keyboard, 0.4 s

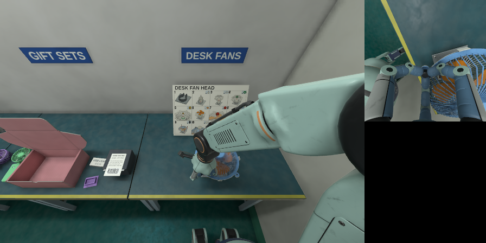R 82 584 229, 0 100 0, 74 0 68, 10, tips 0 -13 132, 11 7 132, -11 7 132. Base. Camera 708, 0 74 67, 100 0 0

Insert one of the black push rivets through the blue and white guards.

> thumb 0 -6 2 index 7 3 4 middle -7 4 4
